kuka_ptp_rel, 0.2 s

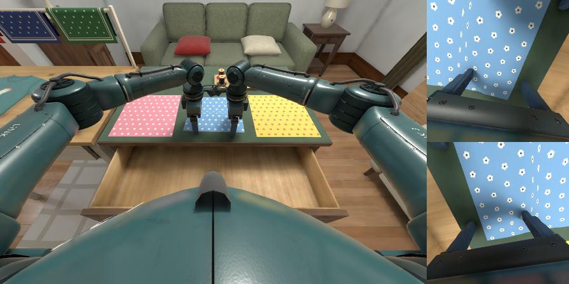R joints 79 17 -88 68 81 -84 -38, 547 -76 793, 0 1 -100, 100 -2 0, 99. L joints 81 14 -91 64 83 -83 -40, 556 67 793, 0 0 -100, -100 1 0, 101. Torso joints 316. Base. Head 0 52. Camera 104 0 1237, 62 0 -79, 0 -100 0

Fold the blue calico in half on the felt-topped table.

R: PTP_REL {A1 -0.27, A2 -0.19, A3 -0.08, A4 -0.45, A5 -0.12, A6 0.25, A7 -0.23}
L: PTP_REL {A1 -0.29, A2 -0.17, A3 -0.06, A4 -0.43, A5 -0.12, A6 0.24, A7 -0.23}
L: GRIP(101.0)
